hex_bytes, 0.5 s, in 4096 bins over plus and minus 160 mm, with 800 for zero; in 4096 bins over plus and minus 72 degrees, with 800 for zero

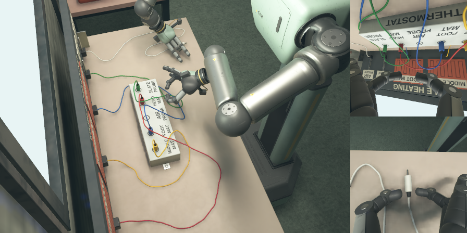R 5 1222 1270, 54 83 11, 33 -8 -94, 25, tips 0 -21 127, 23 101 130, 0 21 131, -23 103 129. L -46 1060 850, -84 54 0, 0 -1 -100, 25, tips 0 22 129, 23 -103 129, 0 -21 131, -23 -103 129. Base. Camera 1225, -1 82 57, 100 1 0

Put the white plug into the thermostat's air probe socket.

7FE8047FE800800800CA78007F480F8008008008008008008008008007F68417977FA809804CD3800800800800800800800800800800800800800800800
